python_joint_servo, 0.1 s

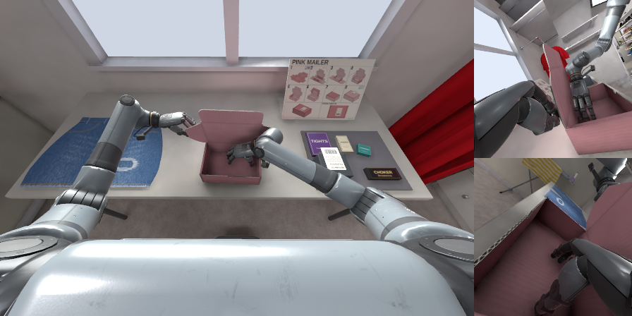R joints 26 34 -51 100 57 -53 -30, 494 -17 17, 5 1 -100, 21 98 2, 89, tips 17 -6 124, 28 99 125, 6 99 124, -17 99 121. L joints 23 37 -8 78 110 -81 -66, 559 190 147, -7 -59 -80, -26 79 -56, 0, tips 17 -41 123, 24 -51 125, 6 -50 124, -13 -51 121. Torso joints 668. Base. Camera 115 0 668, 53 0 -85, 0 -100 0
right.servo_j([0.454, 0.600, -0.895, 1.745, 0.996, -0.929, -0.516])
right.gripper.move(0.089)
right.move_thumb(0.017, -0.006, 0.124)
right.move_index(0.028, 0.099, 0.125)
right.move_middle(0.006, 0.099, 0.124)
right.move_ring(-0.017, 0.099, 0.121)
left.servo_j([0.403, 0.651, -0.135, 1.364, 1.914, -1.417, -1.150])
left.gripper.move(0.000)
left.move_thumb(0.017, -0.041, 0.123)
left.move_index(0.024, -0.051, 0.125)
left.move_middle(0.006, -0.050, 0.124)
left.move_ring(-0.013, -0.051, 0.121)
torso.move(0.668)
base.move(0.000, 0.000, 0.000)

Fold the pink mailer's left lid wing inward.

right.servo_j([0.452, 0.588, -0.907, 1.704, 1.010, -0.917, -0.542])
right.gripper.move(0.074)
right.move_thumb(0.017, 0.000, 0.125)
right.move_index(0.029, 0.099, 0.125)
right.move_middle(0.006, 0.100, 0.126)
right.move_ring(-0.018, 0.100, 0.121)
left.servo_j([0.278, 0.614, -0.073, 1.460, 1.976, -1.366, -1.223])
left.move_thumb(0.020, -0.059, 0.116)
left.move_index(0.023, -0.040, 0.120)
left.move_middle(0.006, -0.045, 0.122)
left.move_ring(-0.013, -0.052, 0.121)
